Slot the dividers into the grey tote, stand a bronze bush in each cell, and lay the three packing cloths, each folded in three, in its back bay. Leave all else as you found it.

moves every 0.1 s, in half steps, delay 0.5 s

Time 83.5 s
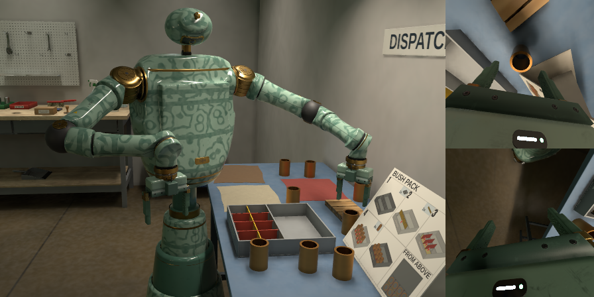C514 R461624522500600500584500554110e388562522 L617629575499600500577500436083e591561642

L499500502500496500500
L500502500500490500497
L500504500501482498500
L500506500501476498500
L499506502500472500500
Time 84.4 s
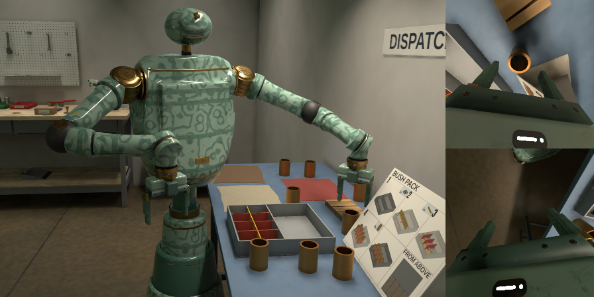C514 R461624522500600500584500554110e388562522 L617630575500600500583500444083e591561641

L498506499500468500497
L499508502500468500500
L499508502501468498500
L499508502501470498500
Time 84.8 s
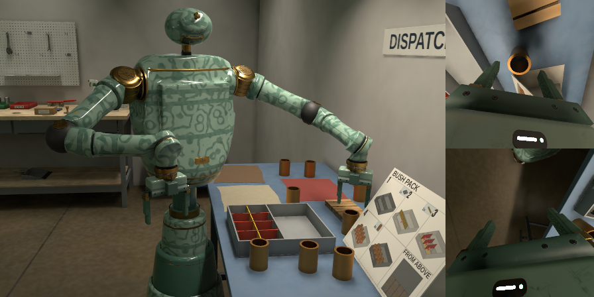C514 R461623522500600500584500554110e388562522 L617632575500600500594500466080e590562640

L498510499500472500497
L498518499500476500500
L500524500500482500500
L499528502500490500500
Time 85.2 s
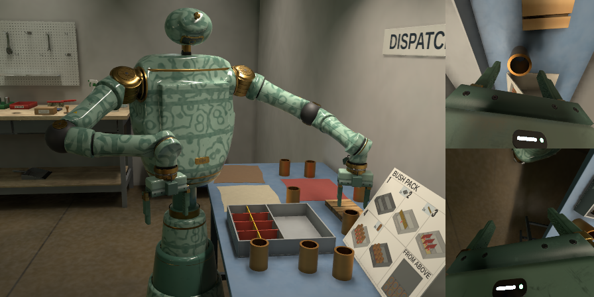C514 R461624522500600500584500554110e388562522 L617634575500600500599500487077e590562640

L499530502
L499524502
L500516500498500499497
hold
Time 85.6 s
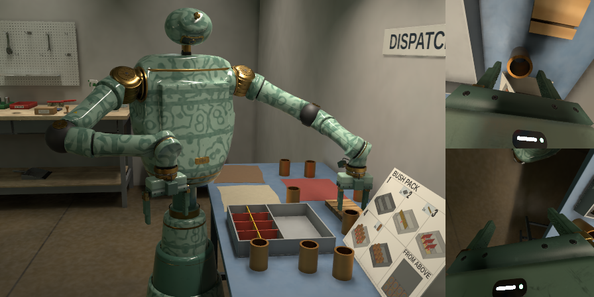C514 R461623522500600500584500554110e388562522 L617637575500600501600500506074e589563639

hold
hold
hold
hold
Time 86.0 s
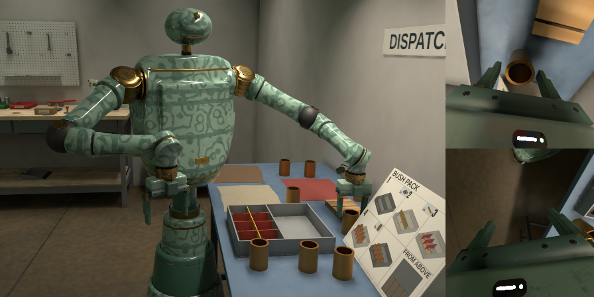C514 R461624522500600500584500554110e388562522 L617643575500600501600500509074e588566637

L499500502500500500460
L499500502500500500460
L500500500500500500460
L500500500500500500490
L500500500500500500490
L500500500500500500490
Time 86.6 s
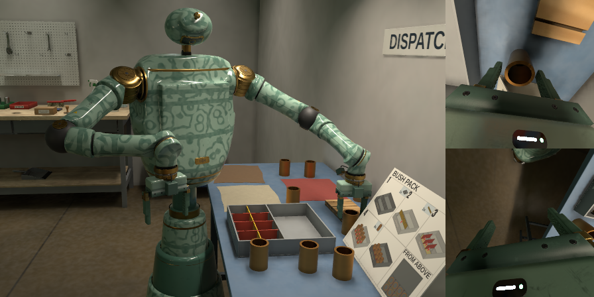C514 R461624522500600500584500554110e388562522 L617643575500600500600500509071e588566638

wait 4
L500492500
L500482500
L500462500
L500446500
L498434499
L498426499
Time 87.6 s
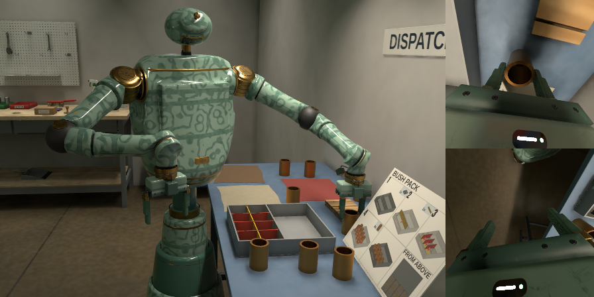C514 R461624522500600500584500554110e388562522 L617643575500600500600500509056e588566638

L490428496
L482438496
L465454493
L448466489
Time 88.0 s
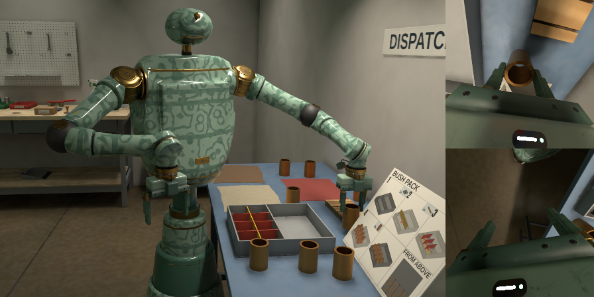C514 R461623522500600500584500554110e389562522 L617636575500600500600500509056e589564639

L434480485
L423488484
L419494483
L418494485
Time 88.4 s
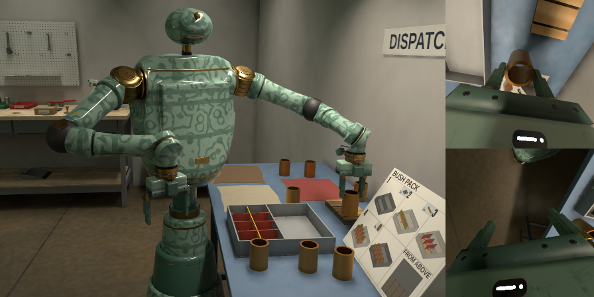C514 R461624522500600500584500554110e388562522 L614623575501600500600499509056e592559643

L416494484
L417494482
L419496483
L419494483
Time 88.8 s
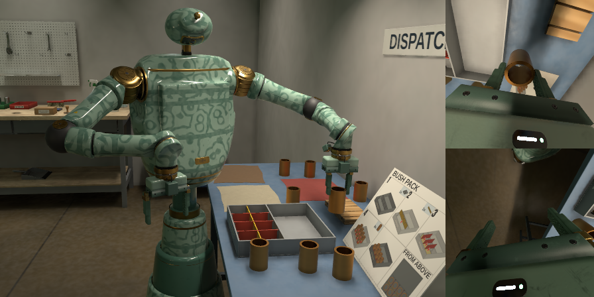C514 R461624522500600500584500554110e388562522 L600621572501600500600499509056e592558643

L418494485
L418494485
L418496485
L419494483
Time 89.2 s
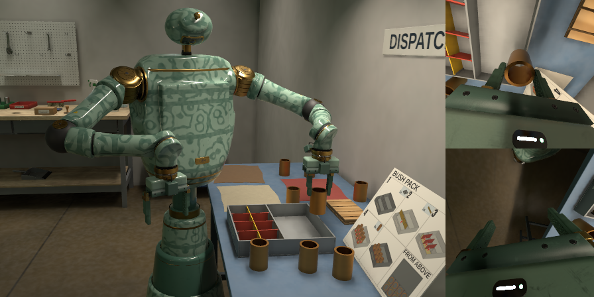C514 R461624522500600500584500554110e389562522 L583621569501600500600499509056e591559640

L419494483
L421496484
L428500487
L438506490
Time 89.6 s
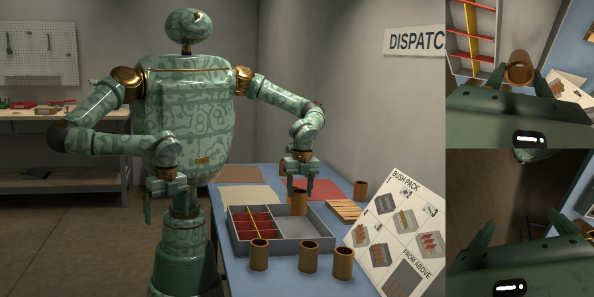C514 R461624522500600500584500554110e389562522 L566621565501600500600499509056e589561634

L455510493
L470512496
L485512498
L496508500
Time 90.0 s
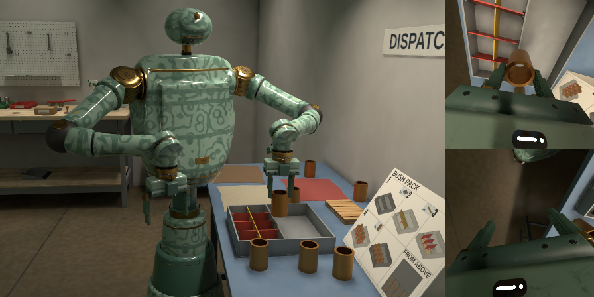C514 R461624522500600500584500554110e389562522 L549621562501600500600499509056e585562625

L499502502
hold
hold
hold
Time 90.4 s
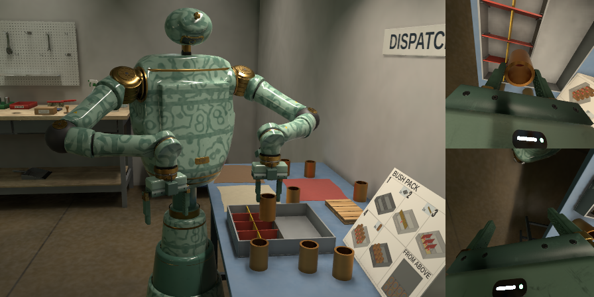C514 R461624522500600500584500554110e389562522 L540624560500600500600500509056e581565619

L500498500
L500502500
L497504501
L497504501
L499506502
L501506503
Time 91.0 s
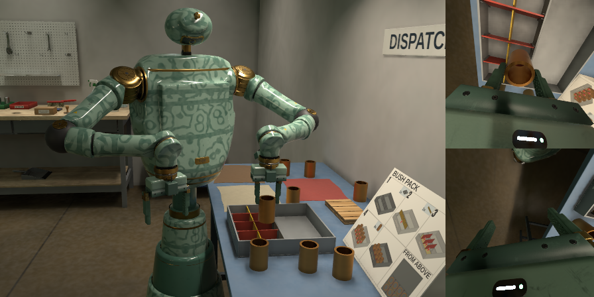C514 R461624522500600500584500554110e388562522 L540625560500600500600500509056e581566619

L500506500
L500506500
L499506502
L499506502
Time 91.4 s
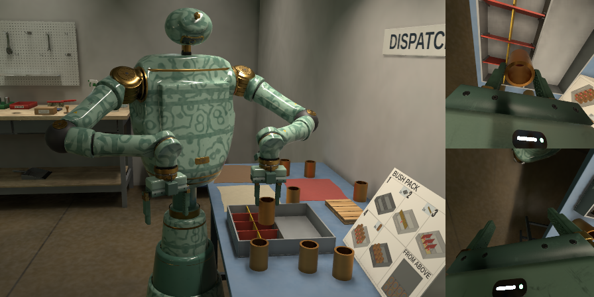C514 R461624522500600500584500554110e388562522 L540627560500600500600500509056e580567619

L499506502
L499506502
L500506500
L500506500
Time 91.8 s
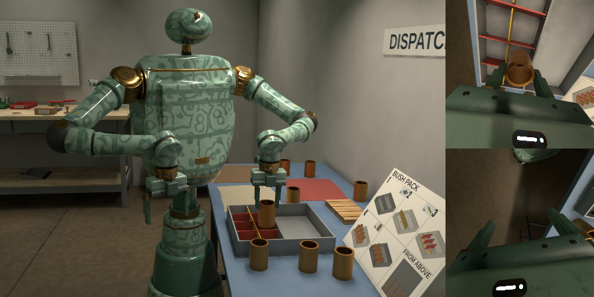C514 R461624522500600500584500554110e388562522 L540629560500600500600500509056e580568620

L499506502
L499508502
L499508502
L499506502
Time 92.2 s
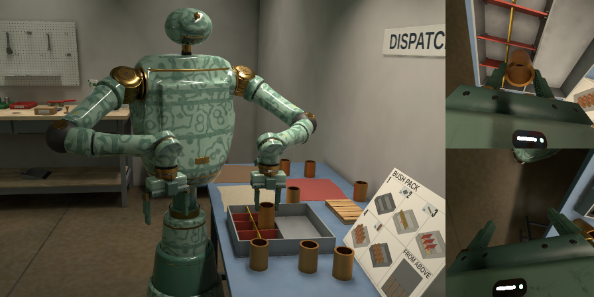C514 R461624522500600500584500554110e388562522 L540632560500600500600500509056e579570620

L499506502
L500506500
L500506500
L500506500
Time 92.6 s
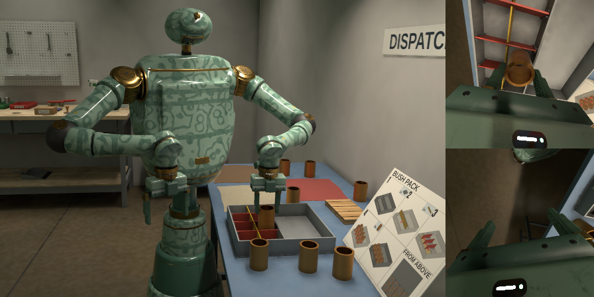C514 R461624522500600500584500554110e388562522 L540634560500600500600500509056e578571620

L499506502
L499506502
L499506502
L499506502
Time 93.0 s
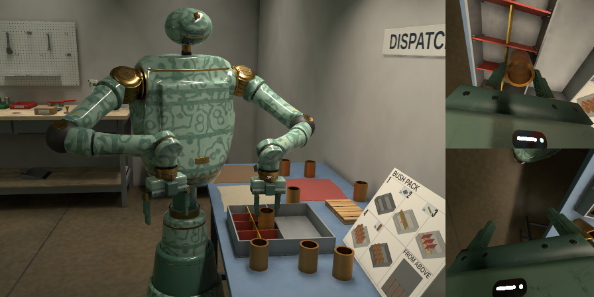C514 R461624522500600500584500554110e388562522 L540637560500600500600500509056e578572621

L497506501
L498506499
L500506500
L501506503
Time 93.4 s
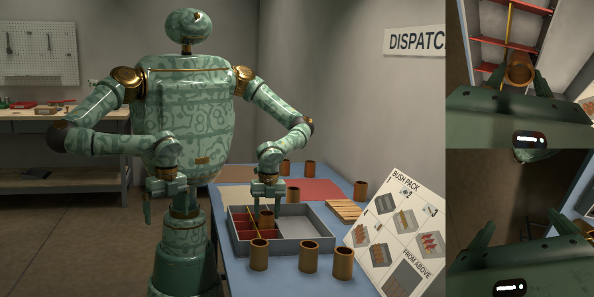C514 R461624522500600500584500554110e388562522 L540639560500600500600500509056e577573621

L499506502
L499496502
hold
hold
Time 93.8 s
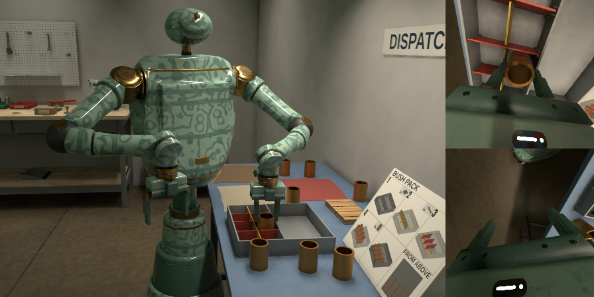C514 R461624522500600500584500554110e388562522 L540642560500600500600500509056e576574621

hold
hold
hold
L500498500500500500512
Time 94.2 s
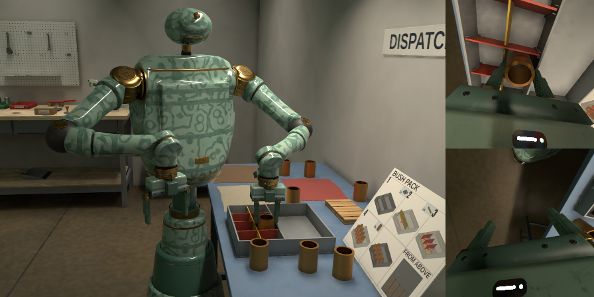C514 R461624522500600500584500554110e388562522 L540642560500600500600500509056e576575621

hold
hold
hold
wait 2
L501494503
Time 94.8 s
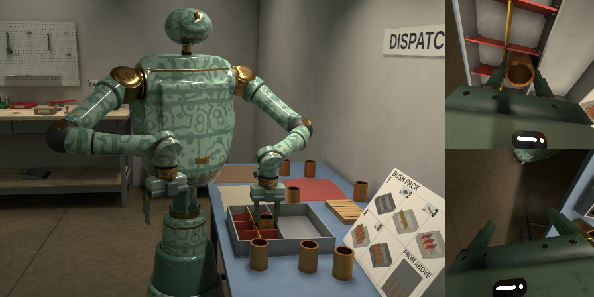C514 R461624522500600500584500554110e388562522 L540642560500600500600500509064e576575621

L501486505
L504478512500504500500
L508474521500508500503
L516472538502512501500
L524476552502514501500
L529484567500518500500
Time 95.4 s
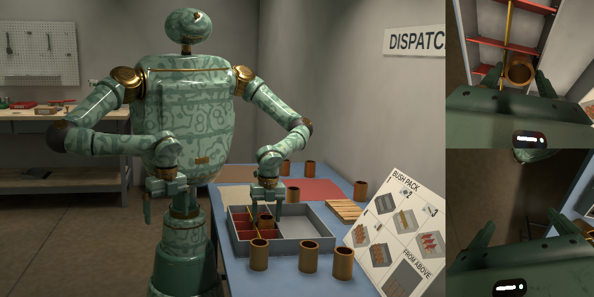C514 R461624522500600500584500554110e388562522 L540642560500600500600500509068e576575621

L533490576500522500503
L534492582502524501500
L537494581502524501500
L537494581502524501500
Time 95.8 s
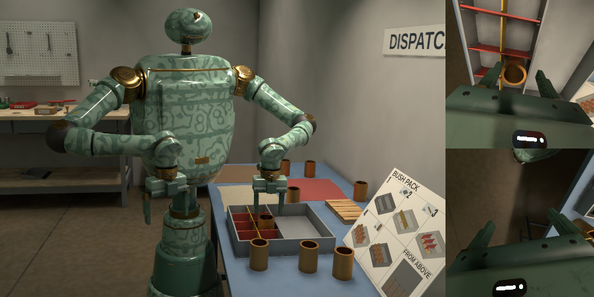C514 R461624522500600500584500554110e388562522 L543636566500600500600500503071e580572625

L535494580500524500504
L534494582500524500500
L534492582500524500500
L537492581502522501500
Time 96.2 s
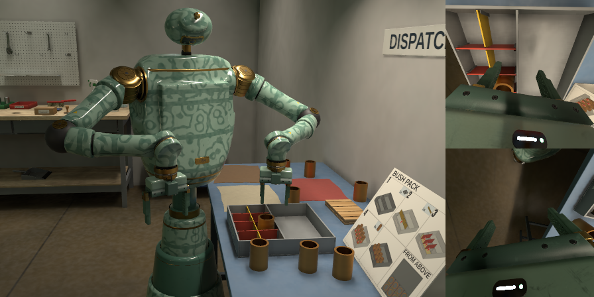C514 R461624522500600500584500554110e388562522 L550634582500600500599500487074e587568640

L535494580502522501504
L535494580500524500500
L534494582500524500500
L534492582500524500500
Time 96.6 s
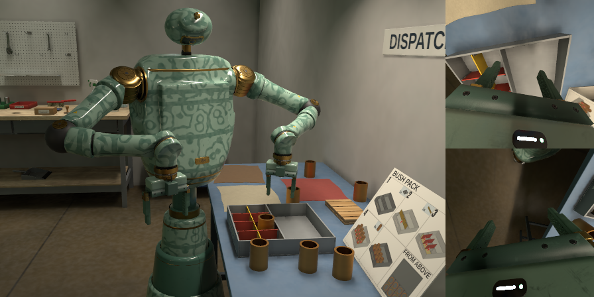C514 R461624522500600500584500554110e388562522 L558633599500600500595500469078e591561658

L534492579500522500503
L530494570502520501500
L527496559502516501500
L519496542500512500500
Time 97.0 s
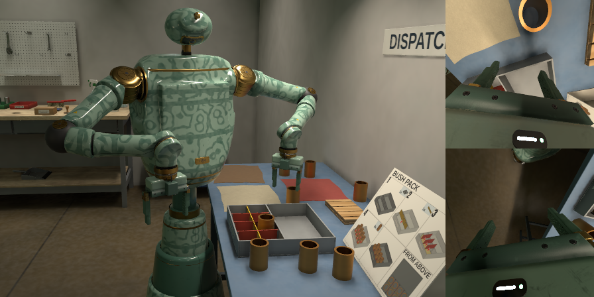C514 R461624522500600500584500554110e388562522 L566631616500600500588500453082e591551676

L512496526500508500500
L506498513500504500500
hold
hold
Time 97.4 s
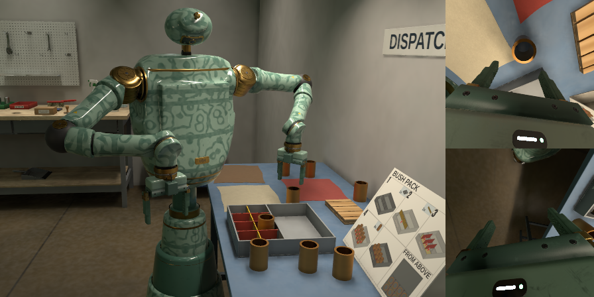C514 R461623522500600500584500554110e388562522 L572630632500600500580500440085e588538690

hold
hold
hold
L498500499
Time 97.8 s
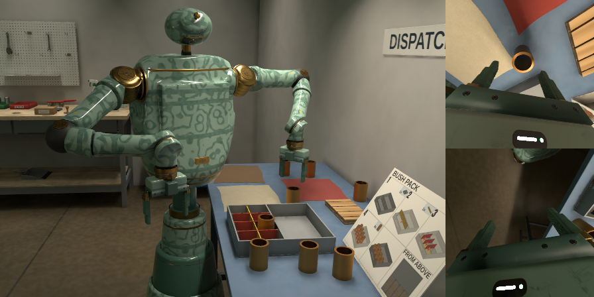C514 R461623522500600500584500554110e388562522 L575630637500600500577500436085e586532694

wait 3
L502510501500500500496
L505520499500500500490
L507534497
L508542498
L505544499
L503540499500500500497
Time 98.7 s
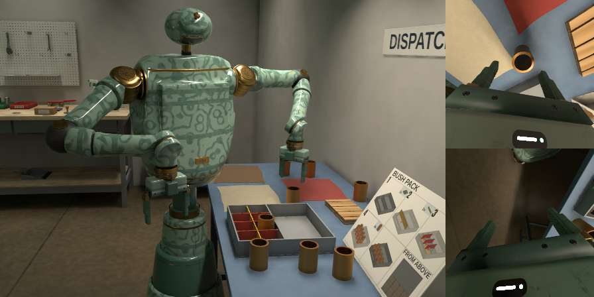C514 R461623522500600500584500554110e388562522 L575630636500600500577500436083e586533693

L500530500
L500518500
L500508500
hold
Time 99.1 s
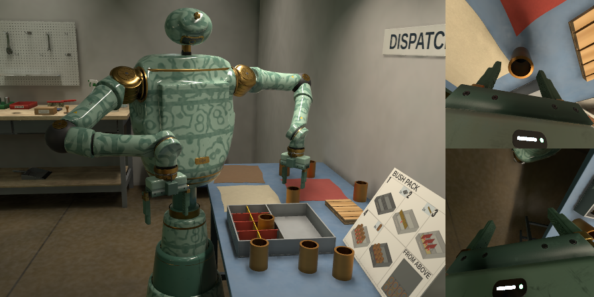C514 R461623522500600500584500554110e388562522 L576638636500600500577501436075e587537691

hold
hold
L500500500500500500460
L499500502500500500460
